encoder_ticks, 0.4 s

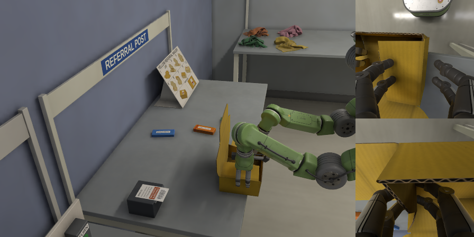R joints -15 -28 56 78 144 99 73, 509 -106 832, 42 1 -91, -3 100 0, 0, tips 18 -7 146, 18 5 146, -18 6 145, -18 -7 145. L joints -2 -10 55 70 136 150 40, 490 109 892, 1 -29 -96, -3 96 -29, 73, tips 19 43 147, 18 -46 146, -18 -45 146, -18 43 147. Torso joints 702. Base. Camera 394 1183 1763, 28 -83 -49, -96 -29 -6
1873,1731,2686,2938,3685,3172,2879,0,18,-7,146,18,5,146,-18,6,145,-18,-7,145,2022,1938,2678,2849,3597,3758,2498,73,19,43,147,18,-46,146,-18,-45,146,-18,43,147,702,0,0,2048

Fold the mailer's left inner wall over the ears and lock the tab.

1872,1734,2677,2931,3691,3166,2883,0,19,15,133,18,-25,126,-18,-24,127,-18,25,126,1987,1960,2591,2864,3611,3663,2568,44,19,30,147,18,-29,146,-18,-39,146,-18,30,147,701,0,0,2048
